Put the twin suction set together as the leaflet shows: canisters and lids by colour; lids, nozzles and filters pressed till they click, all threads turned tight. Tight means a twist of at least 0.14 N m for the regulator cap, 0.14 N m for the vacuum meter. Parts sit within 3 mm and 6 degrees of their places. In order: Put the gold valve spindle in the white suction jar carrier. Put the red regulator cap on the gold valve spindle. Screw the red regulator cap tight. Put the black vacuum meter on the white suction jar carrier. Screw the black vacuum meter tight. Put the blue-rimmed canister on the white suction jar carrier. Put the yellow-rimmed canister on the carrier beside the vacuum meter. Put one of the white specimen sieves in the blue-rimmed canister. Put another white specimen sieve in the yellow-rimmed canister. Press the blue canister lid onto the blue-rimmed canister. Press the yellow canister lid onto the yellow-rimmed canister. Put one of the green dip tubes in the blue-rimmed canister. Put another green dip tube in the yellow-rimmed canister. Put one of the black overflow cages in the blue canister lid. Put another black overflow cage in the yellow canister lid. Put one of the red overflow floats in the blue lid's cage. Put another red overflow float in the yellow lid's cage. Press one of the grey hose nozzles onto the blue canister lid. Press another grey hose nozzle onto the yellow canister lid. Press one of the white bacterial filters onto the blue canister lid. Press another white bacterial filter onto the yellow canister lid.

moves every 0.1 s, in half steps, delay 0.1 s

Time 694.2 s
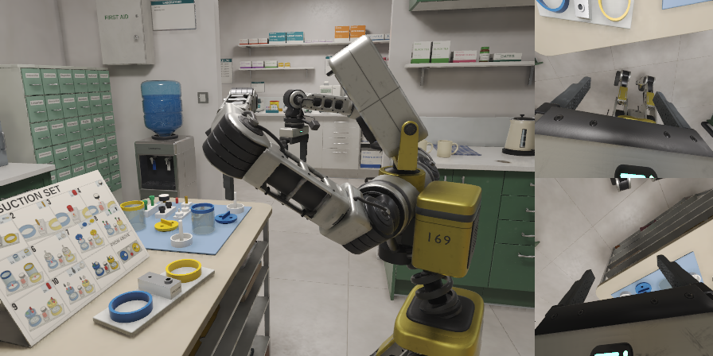C514 R524566562500600500445500417110e593524580 L489563477500600500555500583110e490521406

hold
R500494500 L500494500
R500482500e500482500 L500482500e500482500
R500464500e500464500 L500464500e500464500
R500452500e500454500 L500452500e500454500
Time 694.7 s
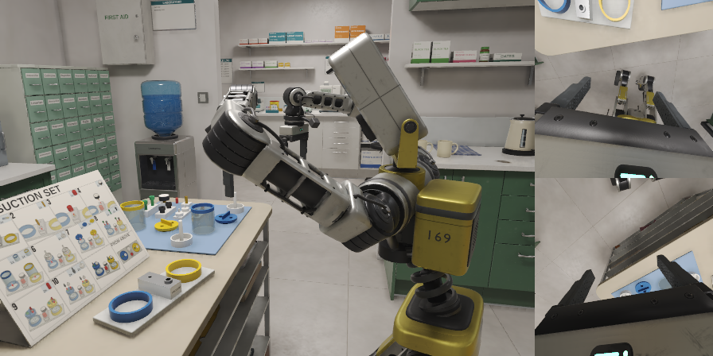C514 R524561562500600500445500417110e593521580 L489557477500600500555500584110e490518406

R500448500e499454497 L500448500e502454501
R500452500e499456497 L500452500e502456501
R500458500e500460500 L500458500e500460500
R500464500e499462502 L500464500e498462499
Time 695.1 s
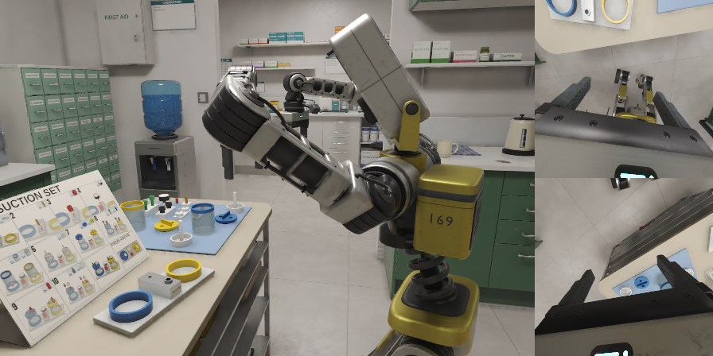C514 R524551562500600500445500417110e593511579 L489547477500600500555500584110e491508406

R500476500e501466503 L500476500e496464498
hold
hold
hold
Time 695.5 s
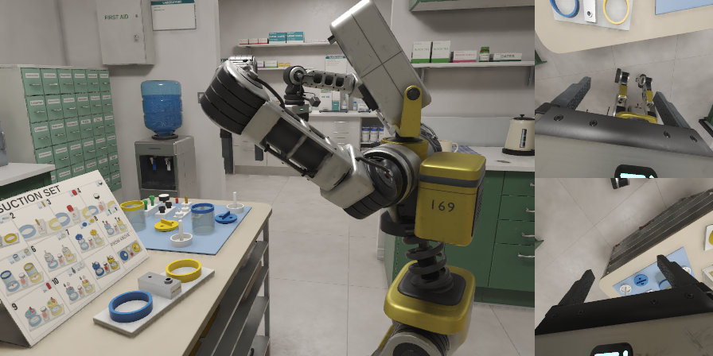C514 R524549562500600500445500417110e593507580 L489546477500600500555500584110e490504406

hold
hold
hold
B500500504
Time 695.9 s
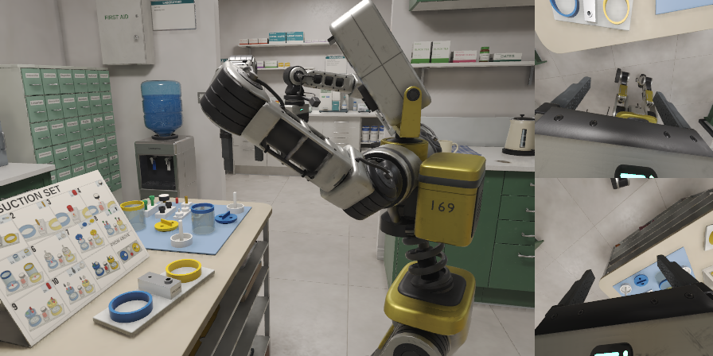C514 R524549562500600500445500416110e593507580 L489545477500600500555500584110e490504406

B501500509
B502500514
B503500519
B504500524
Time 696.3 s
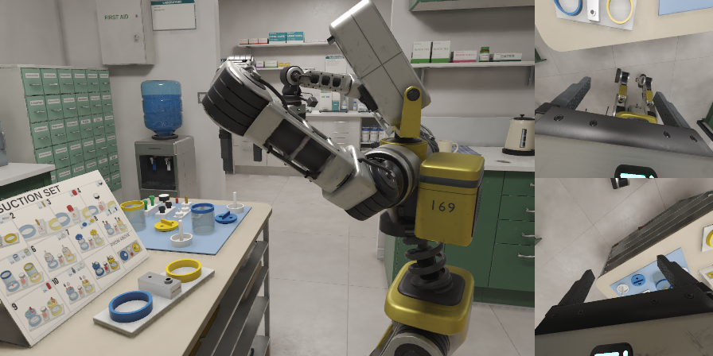C514 R520549560500600500448500414110e588507580 L488545474500600500552500586110e492504403

B504500529
R498500499 B504500534
B505500539
L499500497 B506500543
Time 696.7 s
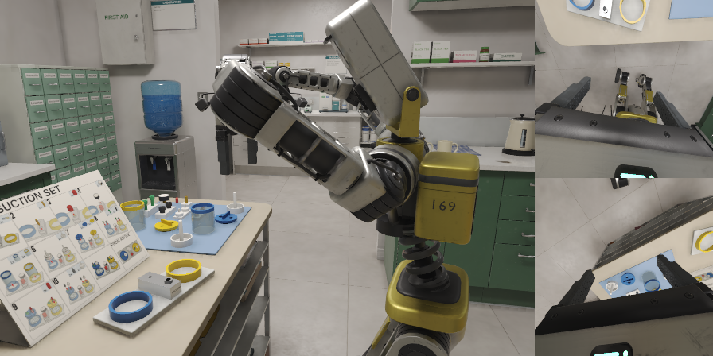C514 R508549552500600500458500409110e575507580 L486545463500600500542500591110e497504394

R498500499 B507501547
B507501552
B508500556
B508500560
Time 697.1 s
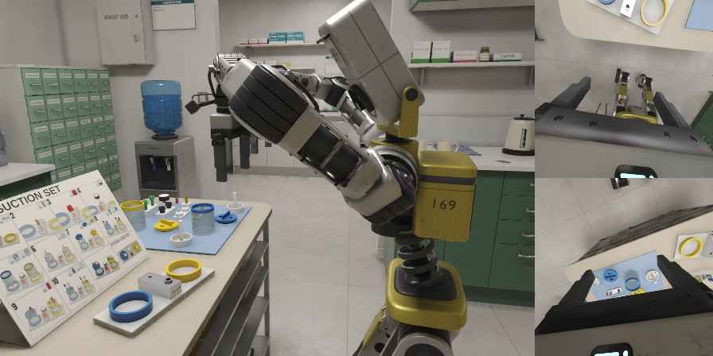C514 R492549540500600500473500404110e555507578 L485545448500600500527500596110e506504382

B509500563
B509501567
L501500498 B510501571
B510501574
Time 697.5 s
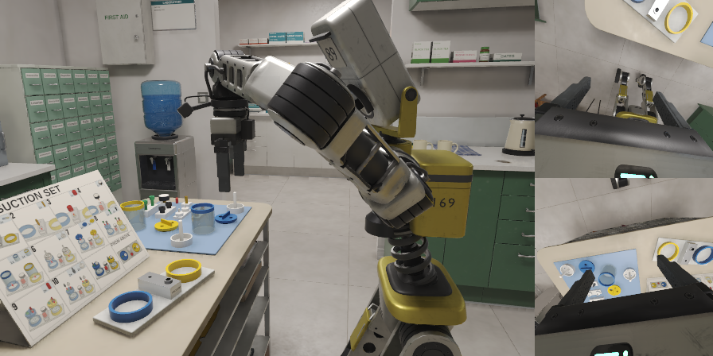C514 R475549520500600500493500400110e530507571 L487545429500600500507500600110e521504370

B510501576
B510501578
R501500498 B511501581
B512500583
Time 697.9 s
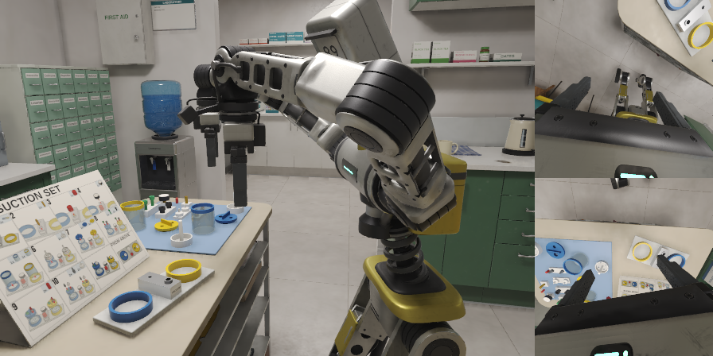C514 R462549494500600500517500401110e503507556 L494545408500600500483500599110e541504358

B512500584
B512501586
B512501587
R501498498 B512501588
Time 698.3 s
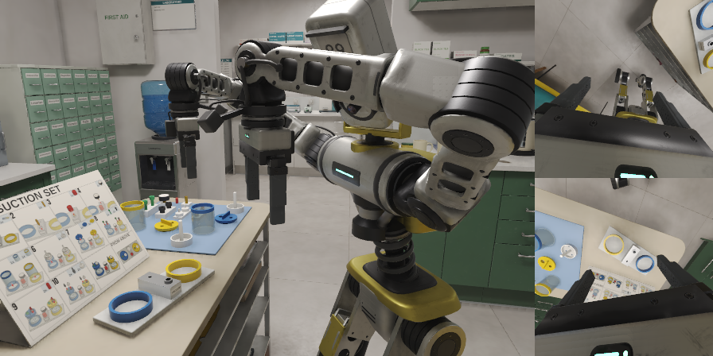C514 R454549467500600500538500408110e478507534 L505545390500600500462500592110e565504352

B512501588
B512501588
B512501588
B512501588
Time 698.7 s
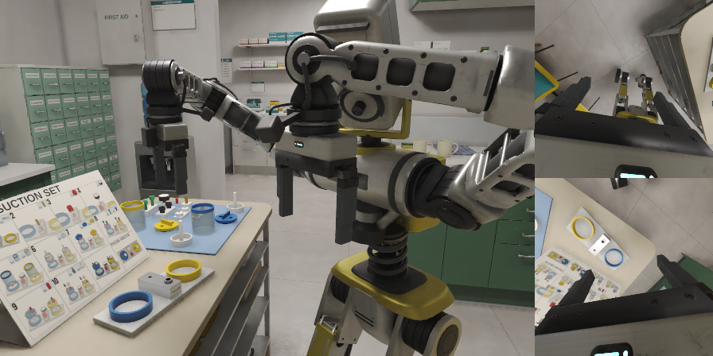C514 R454549434500600500561500421110e459507505 L523545373500600500439500579110e591504352

B512501587
B511501585
B511501584
B511501583
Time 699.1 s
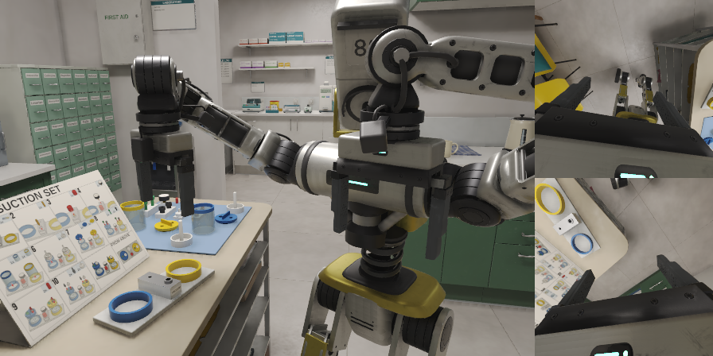C514 R462549403500600500579500439110e449507473 L544545362500600500421500561110e615504358

B511501581
B511501578
B511501576
B510500574
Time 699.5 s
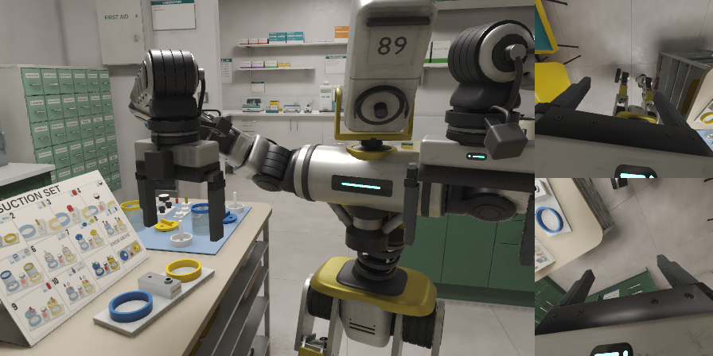C514 R476549377500600500591500459110e447507442 L566545356500600500409500541110e635504369

B509500570
R499500502 B509501567
B509501563
B509500560
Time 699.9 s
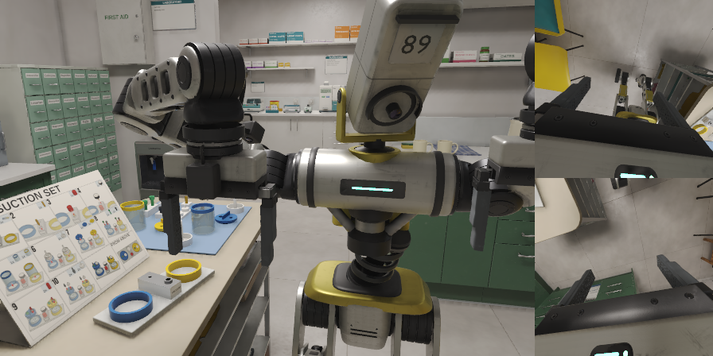C514 R495549356500600500598500480110e451507416 L587545356500600500402500519110e650504382

B508500556
B507500552
B506501547
B506501543
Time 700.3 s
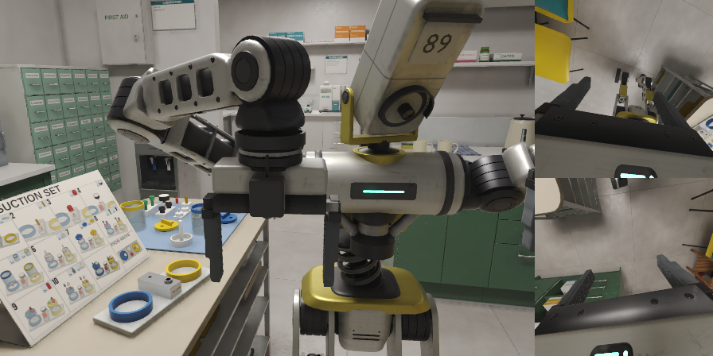C514 R510549344500600500600500495110e458507396 L601545358500600500400500504110e660504394

L498500499 B505500538
B504500534
R497500501 B504500529
B504500524
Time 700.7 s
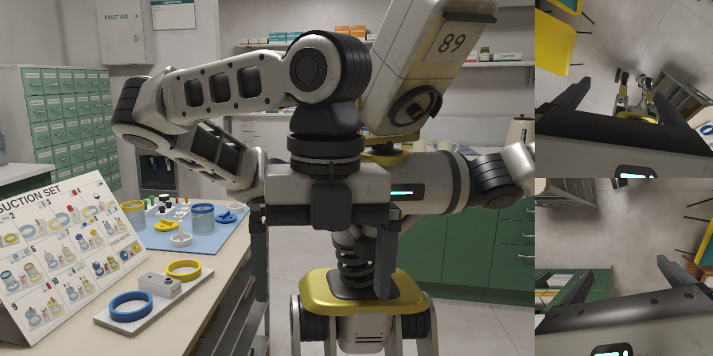C514 R519549339500600500600500504110e464507384 L608545360500600500400500496110e665504403

B503500518
B502500513
R497500501 B501500509
B499500504
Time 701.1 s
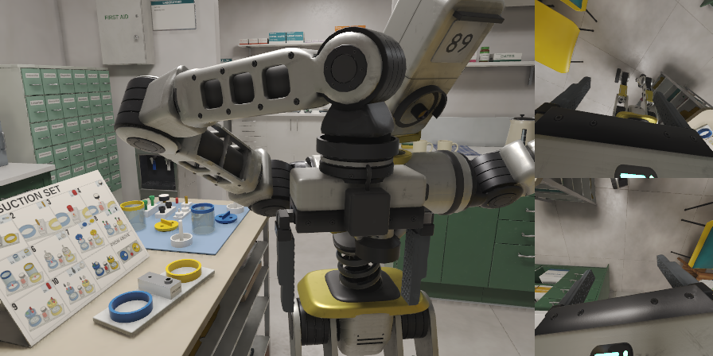C514 R524549336500600500600500509110e467507379 L612545362500600500400500491110e667504407

L498500499 B494500498
B485500492
B474500486
B462501481
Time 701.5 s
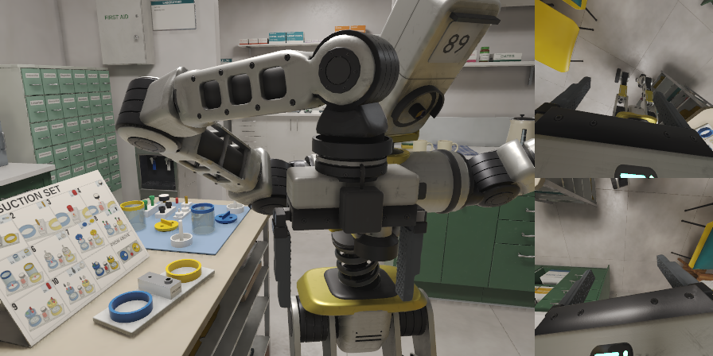C514 R521549342500600500600500507110e465507387 L610546366500600500400500493110e665504410

R500498504 B453501476
R500498504 B445501472
B440502469
B435502467
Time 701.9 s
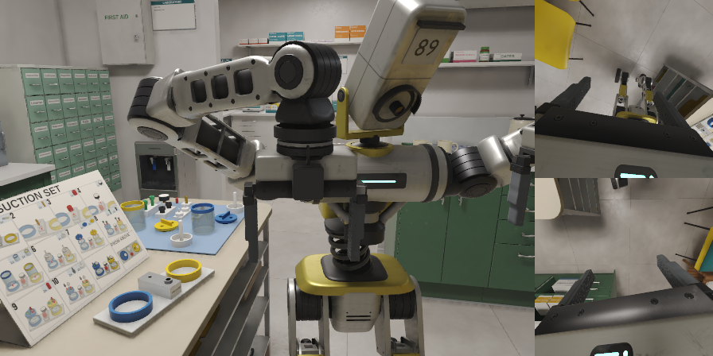C514 R510549373500600500600500497110e459507417 L601545388500600500400500503110e661504424

B433502466
B432502466
B434502466
B437502468
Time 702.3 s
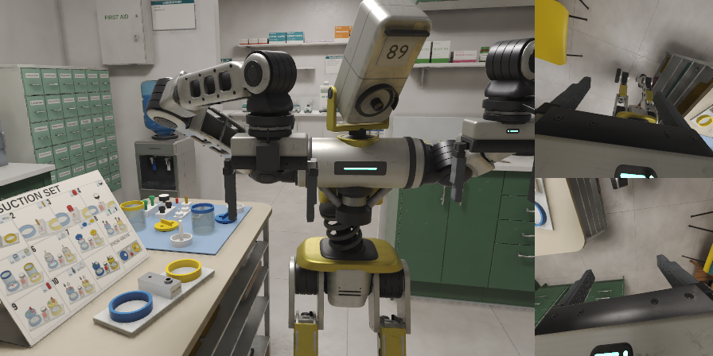C514 R502549407500600500599500487110e456507456 L593545413500600500401500513110e657504443

B442502471
B449501474
B457501478
B467501483
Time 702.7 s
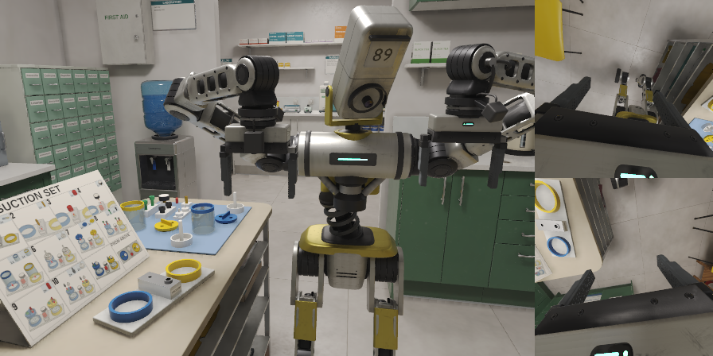C514 R498549430500600500598500481110e456507487 L590545430500600500402500519110e655504457

B477500488
B488500494
hold
hold
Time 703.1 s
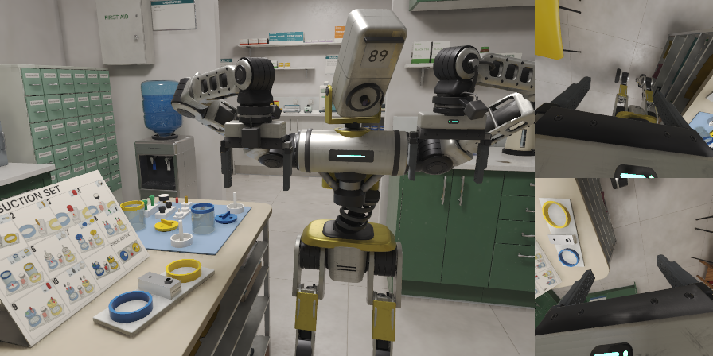C514 R497549438500600500598500478110e456507496 L589545435500600500402500522110e655504462

hold
R500500500
hold
hold
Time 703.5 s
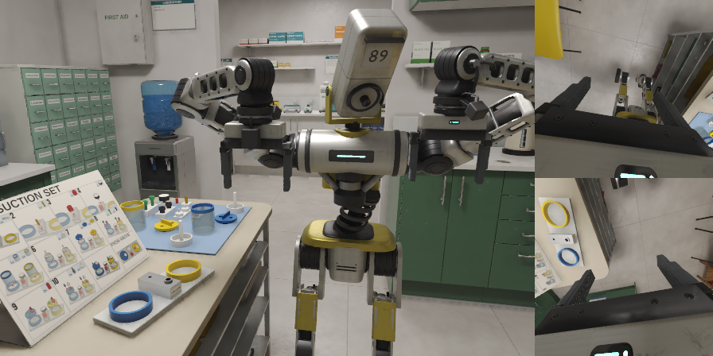C514 R497549437500600500598500478110e456507495 L589545435500600500402500521110e655504461

hold
R497500501
R487500500498504499500
R470500499496508498500
R448500498497514496500e472524518
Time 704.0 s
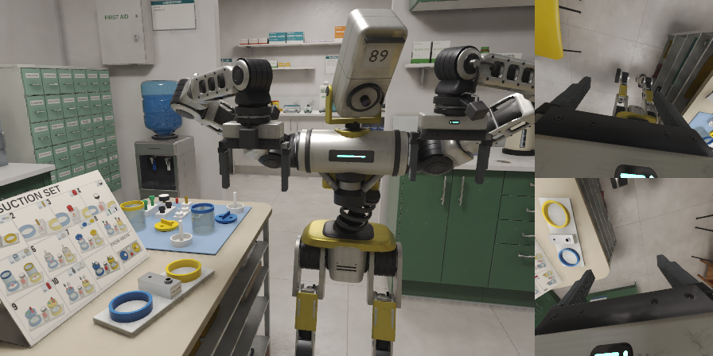C514 R493549437501600498597499475110e455508497 L589545435500600500402500521110e655504462

R427502501497520496500e462536524
R404506506495526496500e453546535
R388512514495532496500e449550547
R374518525495538496500e449554556
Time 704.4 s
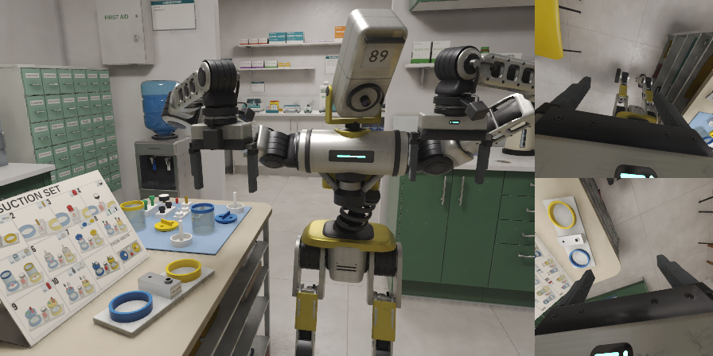C514 R475550439504600495591495458110e445517504 L589545435500600500402500521110e655504462

R363524537496542498500e452560564
R358530553498544499500e457562573
R358536568500548500500e464560581
R362540581503548499500e473556580
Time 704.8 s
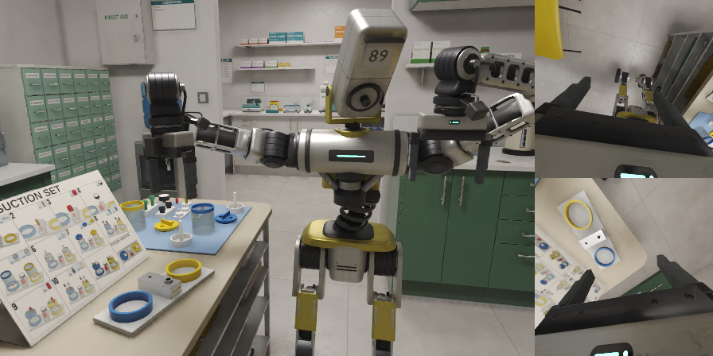C514 R442557452503600493569493428110e436530519 L589545435500600500402500521110e655504462

R373540591506548501500e481556577
R389538596508546502500
R407536595507542503500
R426530587507534503500
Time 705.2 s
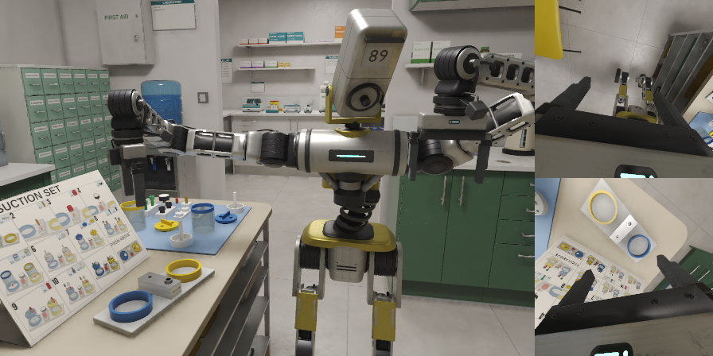C514 R419566472501600497542497410110e433540536 L589545435500600500402500521110e655504462

R445524574506528501500
R464516554504520500500
R479510530504512502500
R492504512
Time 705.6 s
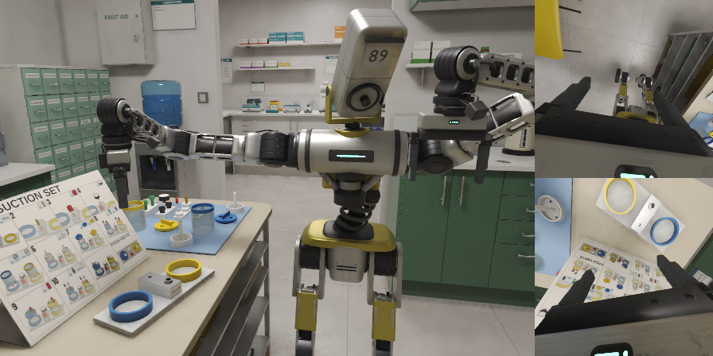C514 R412569482500600500530500405110e434544544 L589545435500600500402500521110e655504462

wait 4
R501500498
hold
R501500498
hold
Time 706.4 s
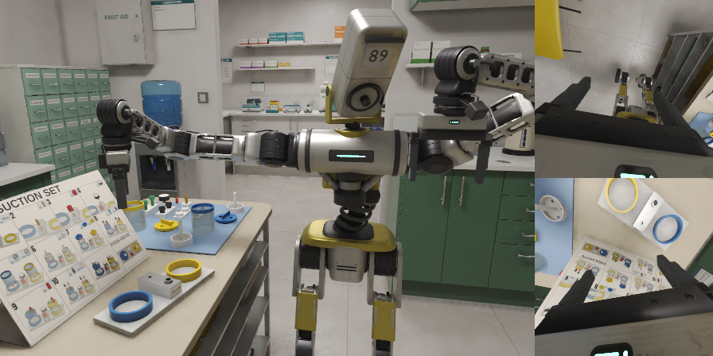C514 R412569481500600500531500405110e434544543 L589545435500600500402500521110e655504462

hold
hold
R498504514500502500460
R495506529501506498460
R494506537501508498460e505506531 Le500502500
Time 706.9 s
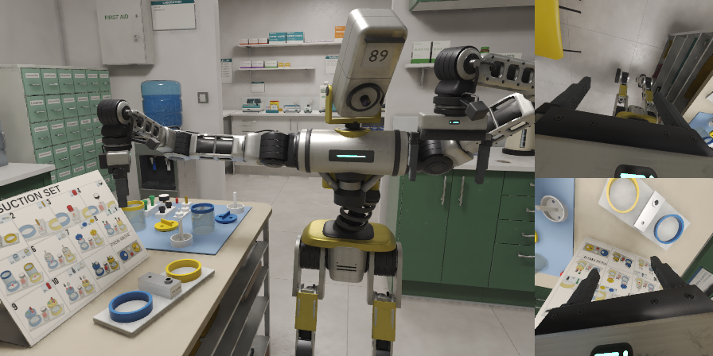C514 R412569485501600500528500404055e434545546 L589545435500600500402500521110e655504462

R491506542500508500460
R487512569500514500500
R483518598499520497500
R481524611499522497500e535496594 Le502500501
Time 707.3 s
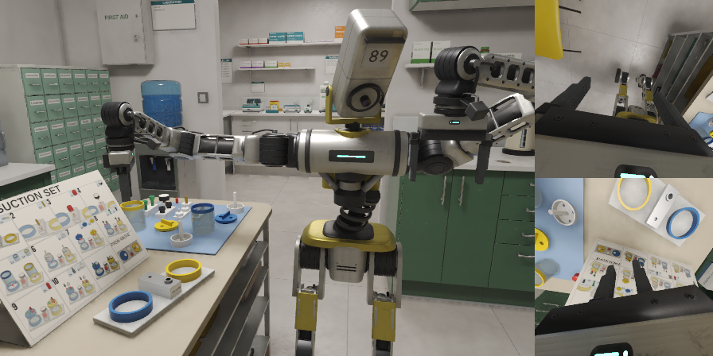C514 R409572498501600500519500402030e437547558 L589545435500600500402500521110e655504462

R483524611501520498500e544480594
R485520612501522498500e551462588
R485520612502522496500e556452579
R485520612501522498500e560448570
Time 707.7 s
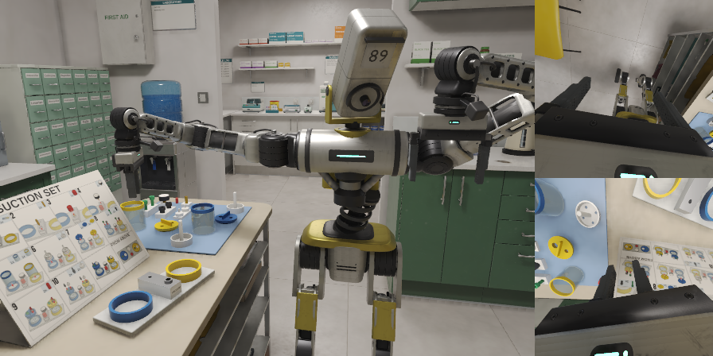C514 R406577525503600500501500400030e448540577 L589545435500600500402500521110e655504462

R486522610499522497500e557454558
R489522612499522497500e552476549
R489522612501522498500e545498541
R492522611501522498500e544506538
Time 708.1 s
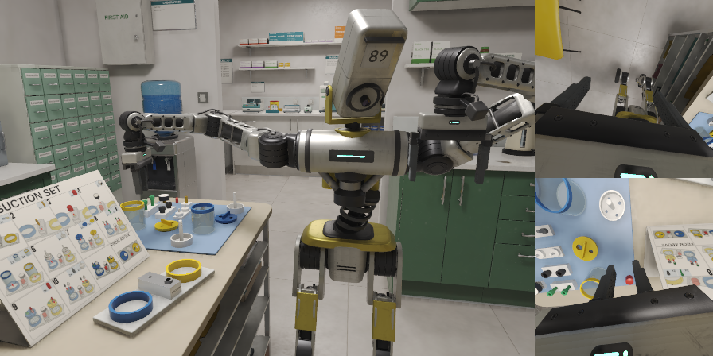C514 R403582549505600499485500401030e460534588 L589545435500600500402500521110e655504462

R494522612501522498500e541510535
R496522611501522498500
R498522612499522497500
R500522613499522497500
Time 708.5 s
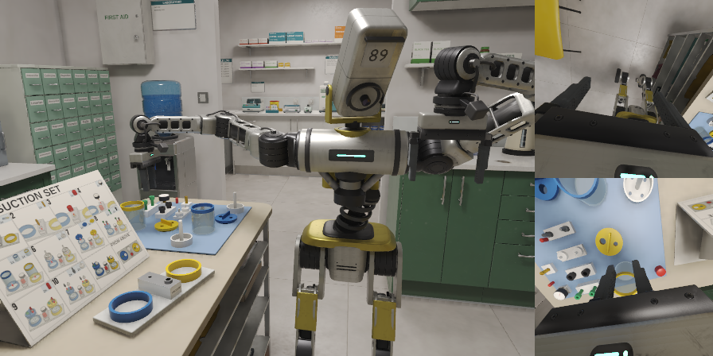C514 R403586570506600498471500404030e468536595 L589545435500600500402500521110e655504461

R503522612501522498500
R507522612501522498500
R512522612501522498500e521514512
R517522610500522500500e516518512
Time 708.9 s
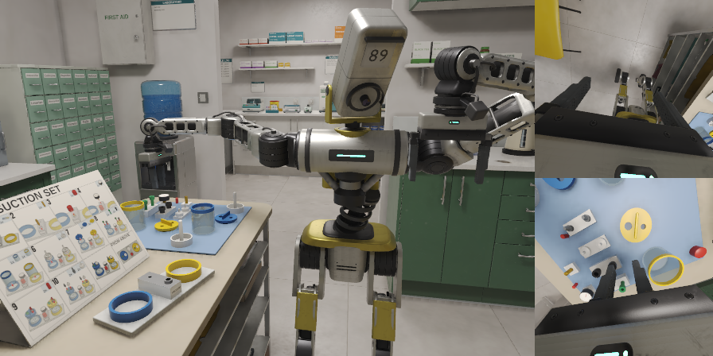C514 R404591594507600496455500411030e472538598 L589545435500600500402500521110e655504461

R522522610500522500500e513518510
R527522608501522498500
R532522606501522498500
R540524603499520497500
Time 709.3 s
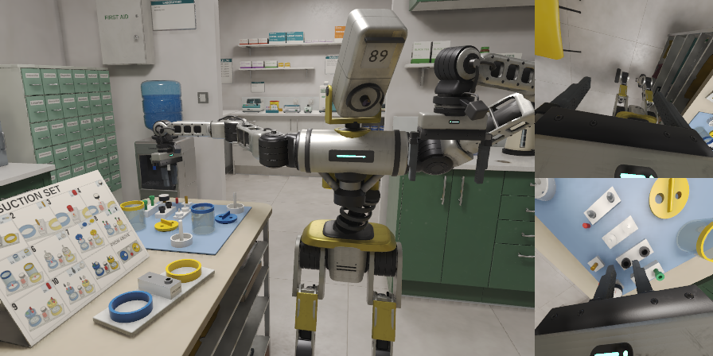C514 R411596620507600494440500420030e475541599 L589545435500600500402500521110e655504462

R544528596498518499500
R532540568500514500500
R518548537
R505532513503502499500
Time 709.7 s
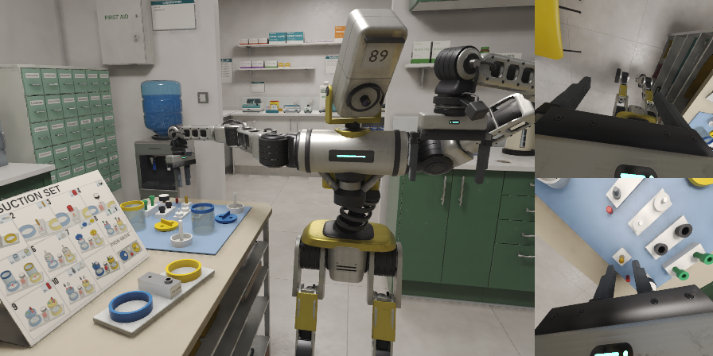C514 R417605633507599493433500425030e475546599 L589545435500600500402500521110e655504462

R501510503
hold
R500500500
R500504500
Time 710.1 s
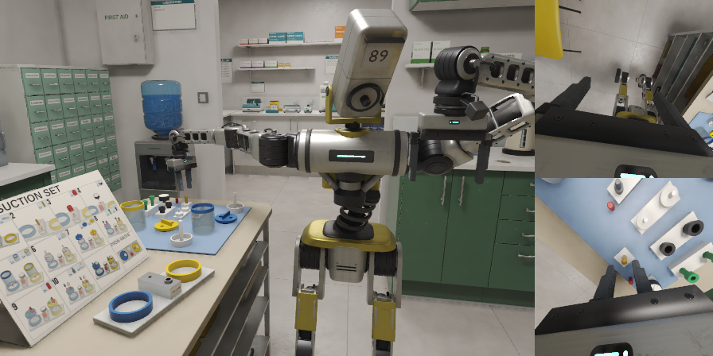C514 R417605633508600494433500426030e475546599 L589545435500600500402500521110e655504462

R500520500
R500536500
R500542500
R500538500
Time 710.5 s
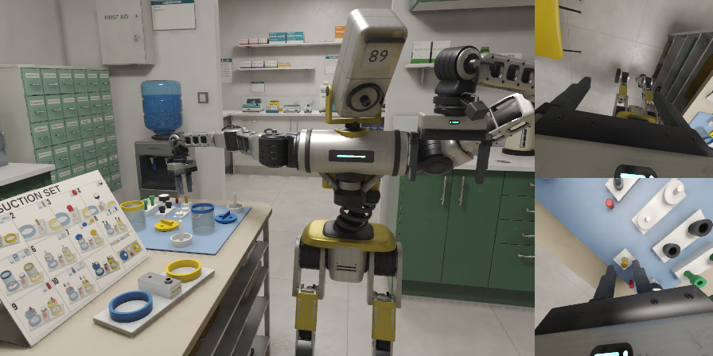C514 R417612633508599494433500426030e474550599 L589545435500600500402500521110e655504462

R500522500
R500508500
hold
R500500500500500500470
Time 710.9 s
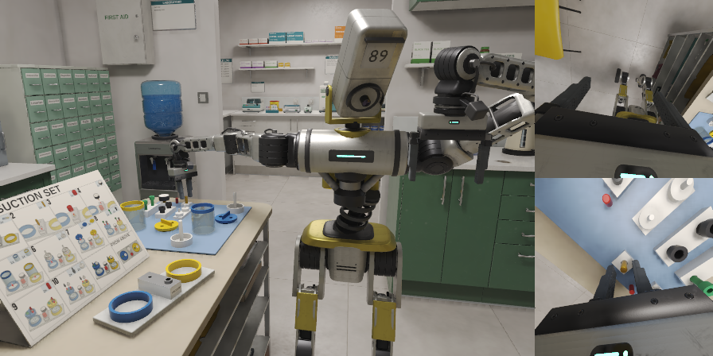C514 R417614633508600494433500425029e474551599 L589545435500600500402500521110e655504462

hold
hold
hold
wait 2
R500480500
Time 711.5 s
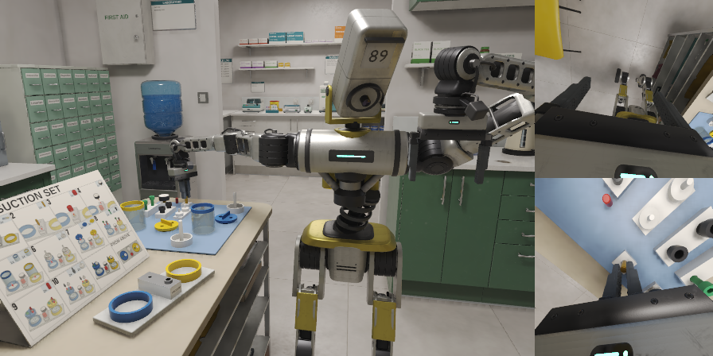C514 R417614633508599494433500425010e474551599 L589545435500600500402500521110e655504462

R501454498
R497426492
R491408482
R477410459
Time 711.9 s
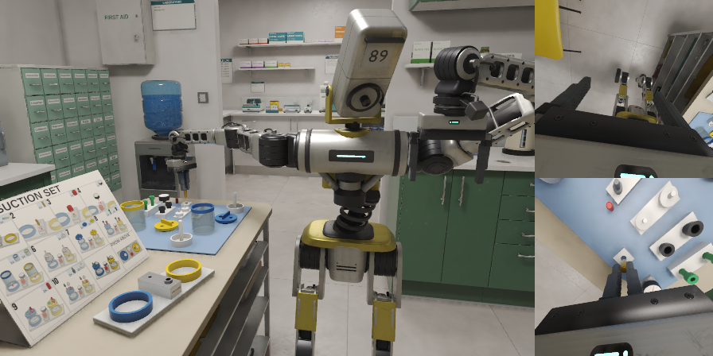C514 R416598630508600494433500426010e475543599 L589545435500600500402500521110e655504462

R467426434e491466496
R457452413
R452474405
R455490397
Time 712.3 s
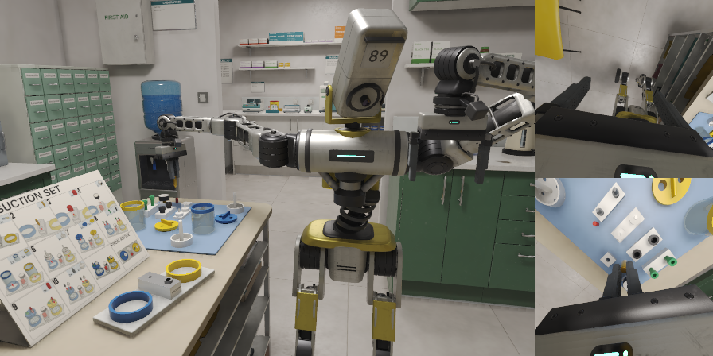C514 R406589612508600494433501425010e473537598 L589545435500600500402500521110e655504462

R462496392
R474498391
R482498388
R491496387e490502493
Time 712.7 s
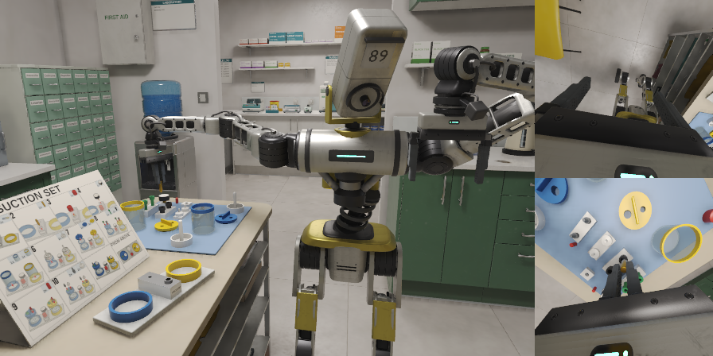C514 R401588591508600494433501425010e469536596 L589545435500600500402500521110e655504462

R500496387
R507496386
R513498387
R520498388
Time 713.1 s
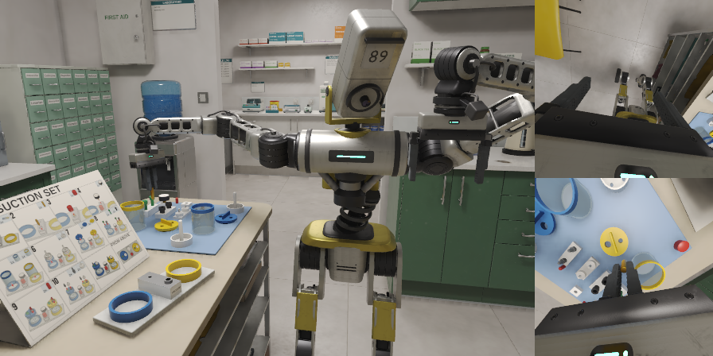C514 R403588564508600494433501425010e466535594 L589545435500600500402500521110e655504462

R521496389e478502485
R525496390e474502481
R529498390e471500477
R533498392e468500474
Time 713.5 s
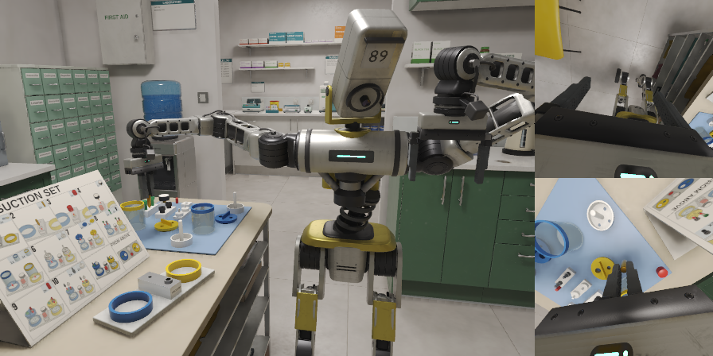C514 R409587540508600494433501425010e461535590 L589545435500600500402500521110e655504462

R533496392e465502470
R537496394
R539498393
R541498393
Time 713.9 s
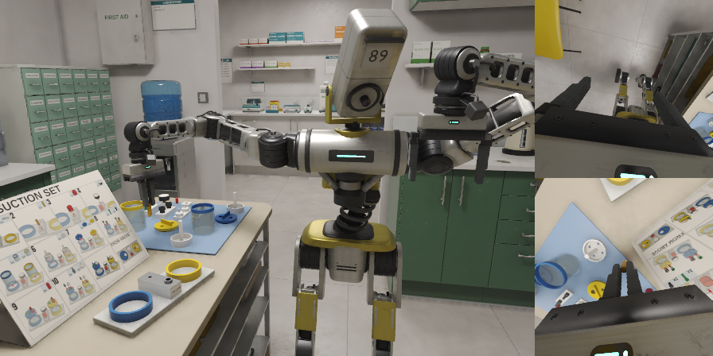C514 R416586520508600494433501425010e453535582 L589545435500600500402500521110e655504462

R543496394
R544496397
R546498398e454524434
R548498397
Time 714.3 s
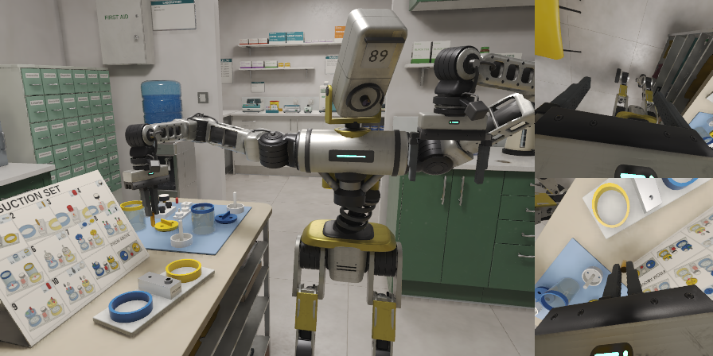C514 R426586495508600494433501425010e443537569 L589545435500600500402500521110e655504462

R548498397
R548504397
R548510399
R546524402
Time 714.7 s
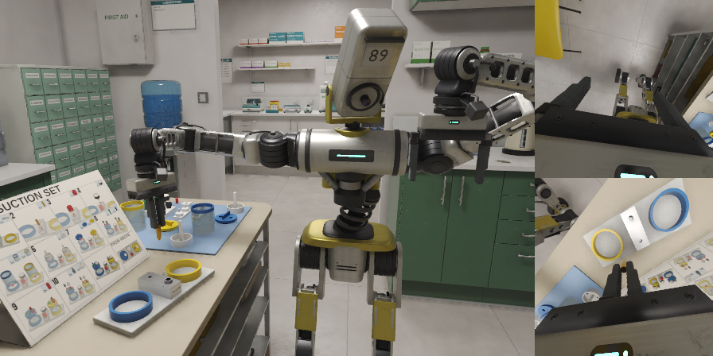C514 R435587475508600494433501425010e435543550 L589545435500600500402500521110e655504461

R542536411
R529550438
R516556470
R504538491
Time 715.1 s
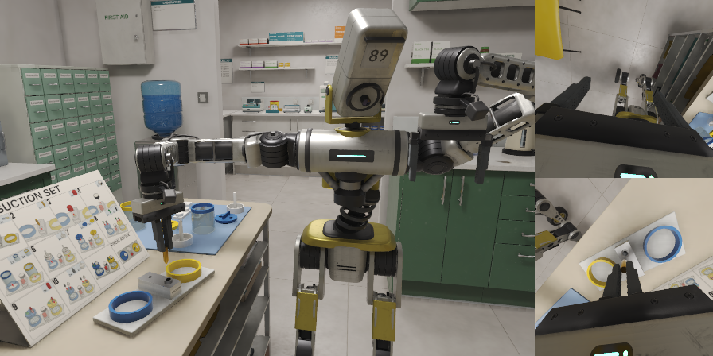C514 R442596462508600494433501426010e433548537 L589545435500600500402500521110e655504461

hold
hold
hold
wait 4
R499512502
